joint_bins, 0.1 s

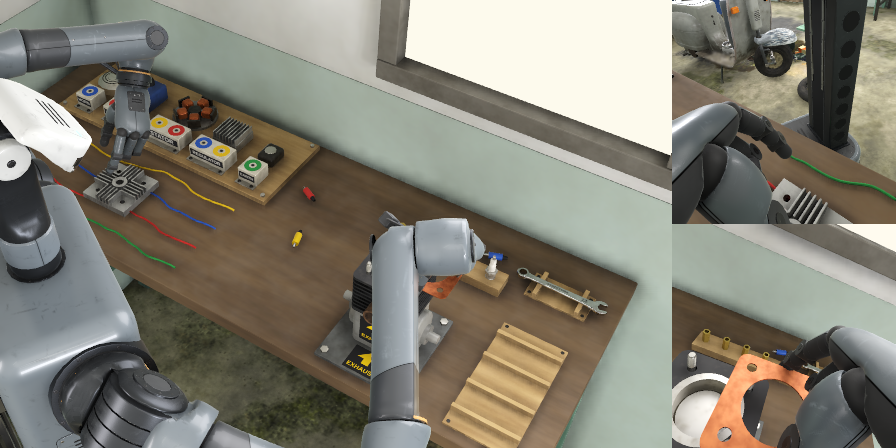R joints 50 55 -36 114 66 -72 43, 596 -88 208, -10 23 -97, 93 36 -1, 61, tips 17 -6 123, 28 100 125, 6 45 64, -14 43 56. L joints -34 95 21 96 128 -105 -86, 266 520 110, -45 8 -89, 8 100 5, 44, tips 17 -5 124, 27 -88 125, 6 -43 75, -13 -40 67. Torso joints 607. Base. Camera 13 -780 1219, 35 60 -72, 87 -48 2

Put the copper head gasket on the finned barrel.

129 124 124 133 122 126 136 122 128 128 128 128 128 128 128 128 128 128 128 128 128 128 128 128 128 128 128 117 128 128 128 128 128 128 128 128 128 128 128 128 128 128 128 128
